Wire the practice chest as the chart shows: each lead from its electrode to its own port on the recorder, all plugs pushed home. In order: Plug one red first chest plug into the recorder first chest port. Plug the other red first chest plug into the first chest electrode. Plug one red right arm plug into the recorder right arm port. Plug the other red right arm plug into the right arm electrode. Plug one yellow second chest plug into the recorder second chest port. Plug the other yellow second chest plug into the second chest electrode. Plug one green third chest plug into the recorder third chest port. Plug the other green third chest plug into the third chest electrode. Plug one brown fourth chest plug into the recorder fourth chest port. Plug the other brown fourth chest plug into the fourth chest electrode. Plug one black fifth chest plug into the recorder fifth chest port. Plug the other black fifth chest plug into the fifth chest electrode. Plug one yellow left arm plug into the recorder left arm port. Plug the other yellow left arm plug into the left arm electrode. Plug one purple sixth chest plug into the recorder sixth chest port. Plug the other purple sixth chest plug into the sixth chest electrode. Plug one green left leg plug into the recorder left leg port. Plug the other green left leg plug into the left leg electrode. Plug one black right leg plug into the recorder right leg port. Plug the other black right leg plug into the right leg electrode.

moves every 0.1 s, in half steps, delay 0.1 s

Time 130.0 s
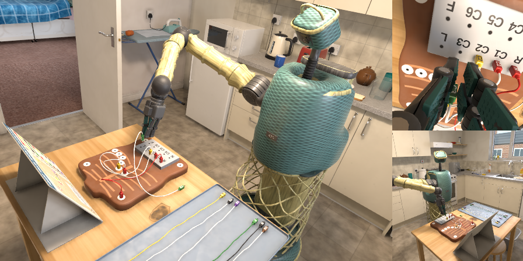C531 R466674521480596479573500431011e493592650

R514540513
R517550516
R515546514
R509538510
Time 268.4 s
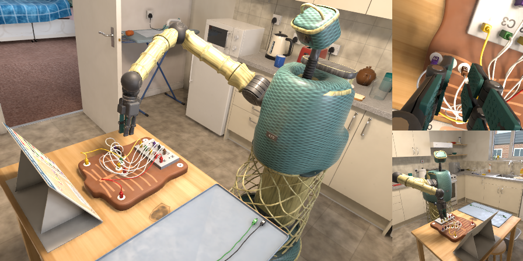C531 R448670515496600496574500433024e487580629

R593504440520496482503e485458406
R597506439520496482500e487464404
R596504437520496484500e488468401
R594508437520496484500e489474397
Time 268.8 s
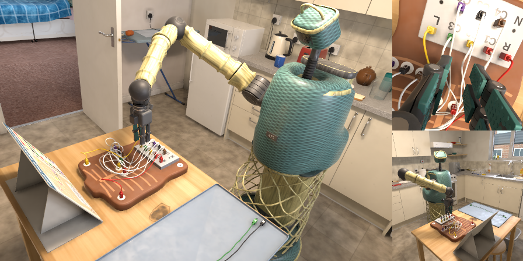C531 R469671502508599511576501435028e484572609

R594508437518496482505e491480396
R594508437518498482500e494484393
R594508437520498482503e497490390
R594508435520496482500e499496388
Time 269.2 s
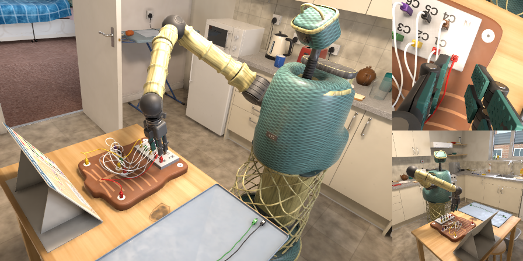C531 R486673490518595524578501437036e483568586

R596508435518496484500e501500389
R594508437518498484500e505504388
R594510437520498484505e509512387
R594510435520496482500e511518388
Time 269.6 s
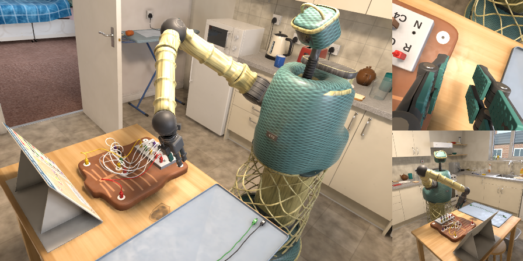C531 R507675477528588538579501439041e485568561

R594510435518496484500e514522390
R592508436518498484503e519524393
R592510438520498484506e521530394
R592512436520498484500e525536393
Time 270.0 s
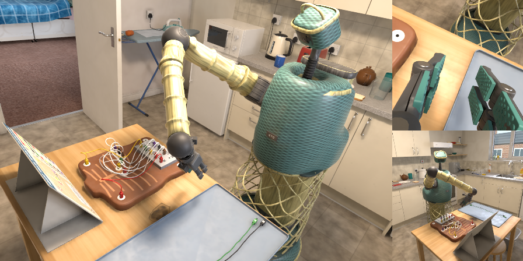C531 R529677461538576553581500442047e489574537

R592512436519498486500e528540396
R594510437519498486500e533544399
R594510437520498484505e537548400
R594512435520498484500e542552400
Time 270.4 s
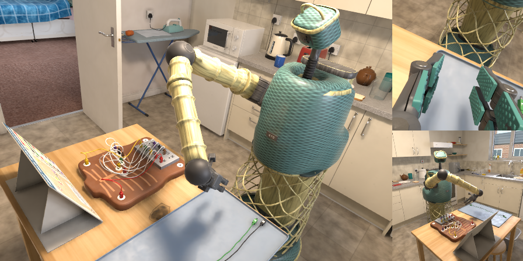C531 R549679447544562565582500443052e497583514

R592512436521496486500e547556403
R592512438519496486503e550558408
R591514440521498486505e553564412
R588518443521498486500e553570418
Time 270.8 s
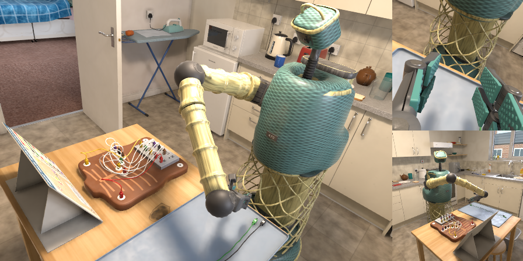C531 R567682435547549573584500445057e508595494

R574526454521498486500
R554538472521500486500
R530544489519500486500
R512538499514500490500
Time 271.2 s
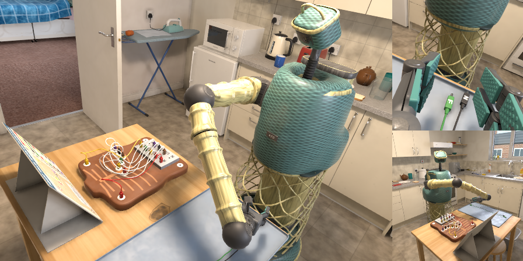C531 R579689428551532580585500447057e517611481

R505524503507500496500
hold
hold
R498500501500502500500
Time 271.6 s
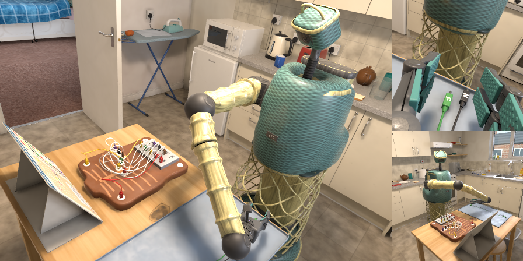C531 R580692429551528581585500447057e517615480

hold
hold
R500500500500500500460
R500500500500500500460
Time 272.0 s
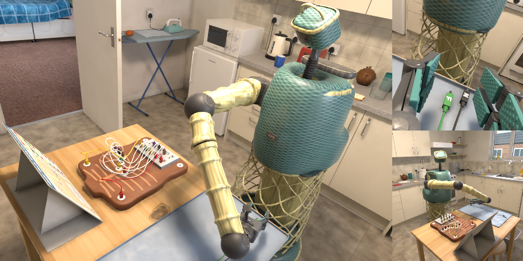C531 R580692429552528581584500446056e517615480

R500500500500500500460
R500498500500500500474
hold
hold
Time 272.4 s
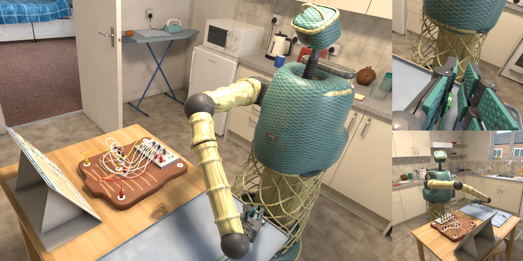C531 R580692429552528581584500446013e517615480

R499504498
R495512497500504500500
R490522495500508500500e489522505
R487532491500512500500
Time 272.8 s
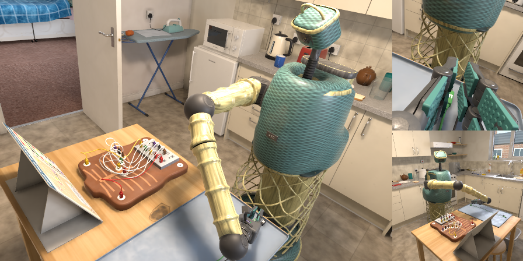C531 R579695428554528579583500444013e516617481

R490534493500510500500
R494528495500506500500
R500522500
R501516502
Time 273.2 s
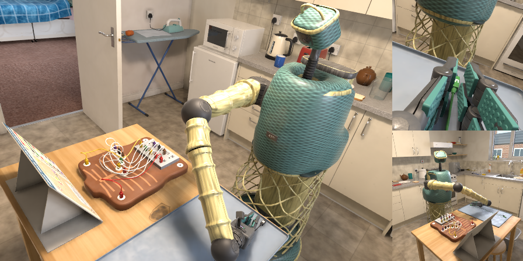C531 R577701427558528576580500439013e515622481

R502508501500500500503
R504502499
R504500501
R506500507
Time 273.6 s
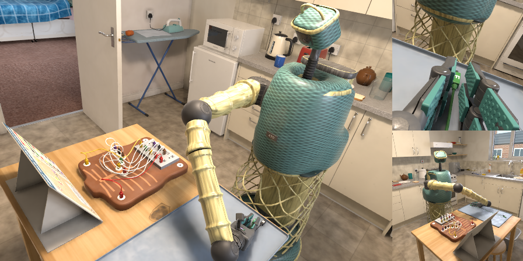C531 R578702427558528577580500439016e515622481

R509500510
R510500514
R510502512
R506504507
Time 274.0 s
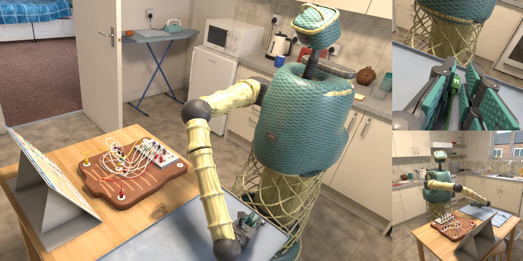C531 R580703430558528577580500439016e515621481

R503506503
hold
R500504500500500500492
R500504500500500500492
R501504502500500500493
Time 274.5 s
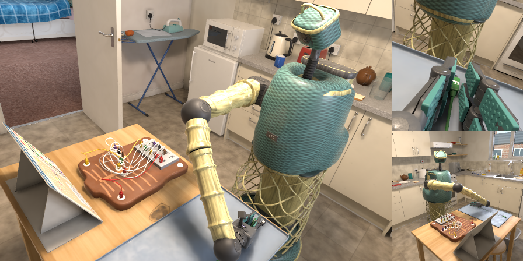C531 R580703430558527577580500439012e515621481

R501504502500500500494
R501504502500500500494
R501504502498500501494
hold
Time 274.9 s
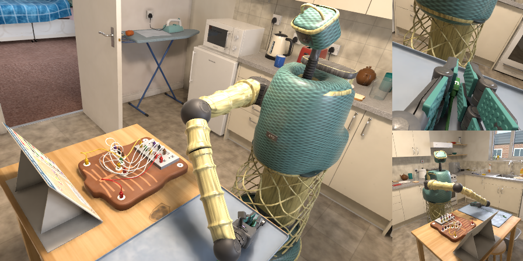C531 R580703430558527576580500439011e514621481

hold
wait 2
R500492500e495500504
R500478500
R500452500497502503500
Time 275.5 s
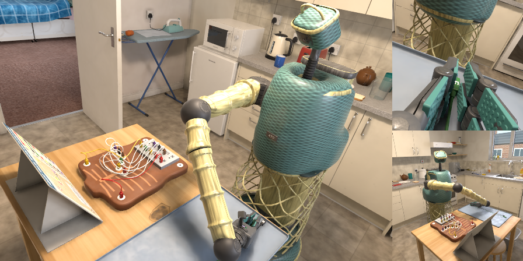C531 R580702430558528576580500440011e514620482

R500428500492502509500
R498408499483502513500e489404528
R496396499478502517500e490388538
R496390499476504519500e496378545
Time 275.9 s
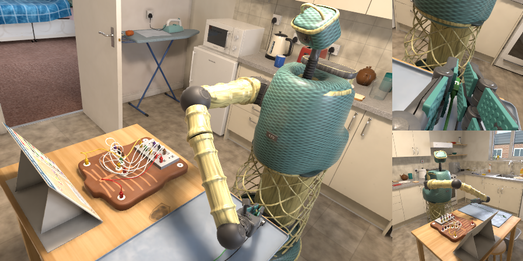C531 R579685429557539573579500438011e512601488

R496390499475504520500e504376549
R498390499475504520500e509382552
R498390501475504522500e514384556
R498390501475502522500e521388558
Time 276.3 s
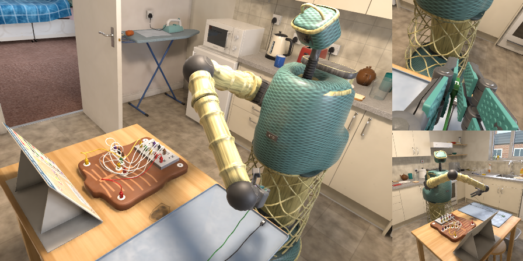C531 R579659429550563560577500436011e513574499

R498392501475502522500e524394560
R498396499475504522500e528400561
R495402497473504522500e532406561
R495408497474504524500e537412562
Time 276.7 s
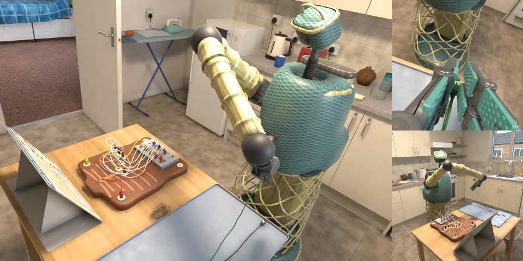C531 R578636429539581544575500434011e520552512

R494410495472504525500e539418562
R491416492472504525500e540424559
R485418486474504524500e542434552
R474422476478502523500e541448540
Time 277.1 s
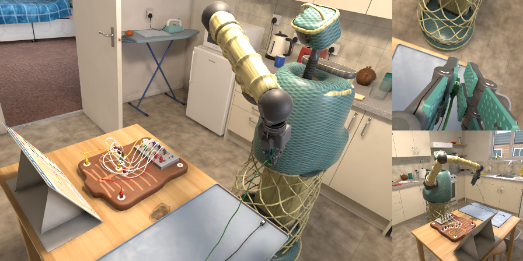C531 R576620428526592528573500432011e528536525

R465424464479502521500e535460527
R456428457481502520500e530470518
R453430453480500518500e528476511
R459440458484500517500e524482505
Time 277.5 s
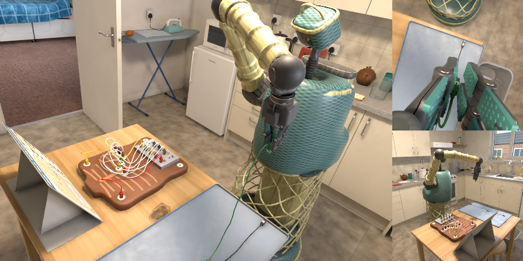C531 R567601419510599511572500431011e535529529

R465450464486500515500
R474466474490500509500
R485478486493500506500
R494492493
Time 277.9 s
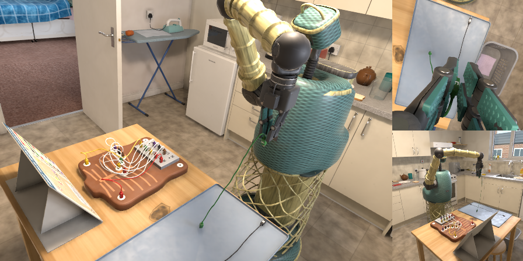C531 R561593413503600503572500431011e538527530

hold
R500500500
hold
hold
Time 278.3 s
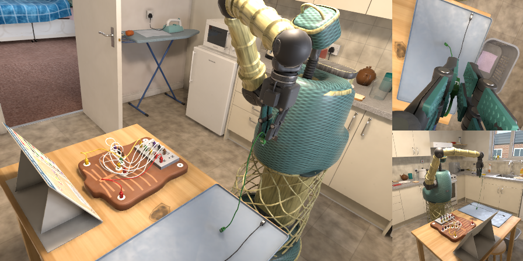C531 R561593413502600503572500431011e538527530

hold
hold
hold
hold
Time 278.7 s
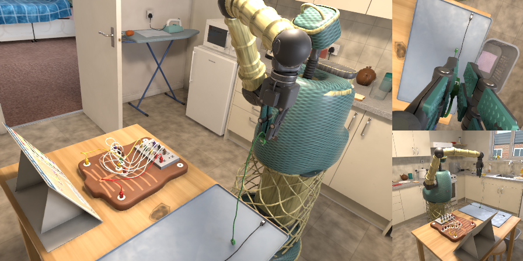C531 R561593413502600503572500431011e538527530

R509498504499500502500
R516496506
R521494508497500503500
R519490507497500503500
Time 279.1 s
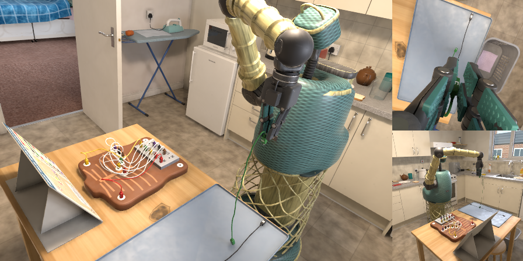C531 R563592414501600502572500431011e540525531

R510468505
R503440503e507492510
R493422519e501490525
R484416538e500484542
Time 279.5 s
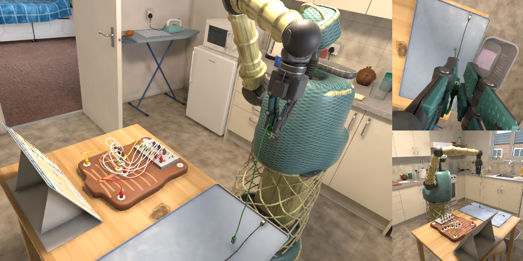C531 R564581416500600500572500431011e542523534

R478416548e499482548
R478420548e499484546
R480442545
R478464548
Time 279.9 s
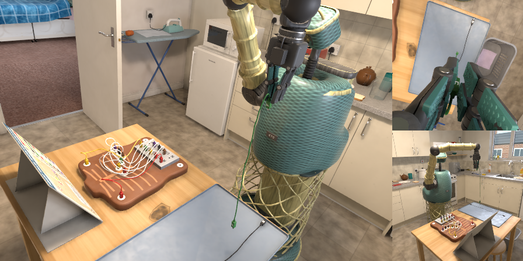C531 R560566425500600500572500431011e542519545

R471490567
R464514585e462498586
R461526595e455504594
R458528593e456508594
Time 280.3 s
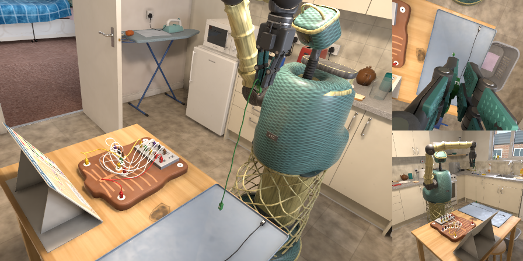C531 R552566443500600500572500431011e535518562

R460526591e463512594
R462526592e467514593
R460526593e467518593
R458526593e469522592
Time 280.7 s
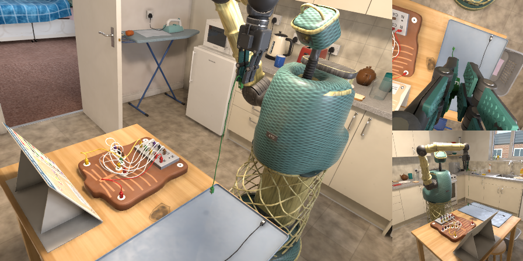C531 R545572461500600500572500431011e527522583

R460526593e464530592
R462526590e443550585
R467526574e447550568
R474526553e467536551
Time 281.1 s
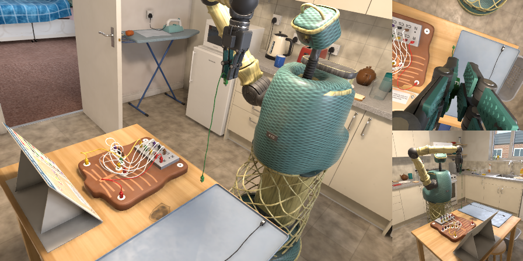C531 R535578482500600500572500431011e516531601

R481526543
R483524542
R480526547
R479528543
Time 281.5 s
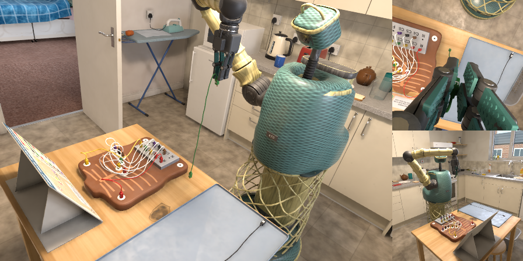C531 R531584492500600500572500431011e513536611

R485528521e484522523
R488530495
R483542471
R476550453
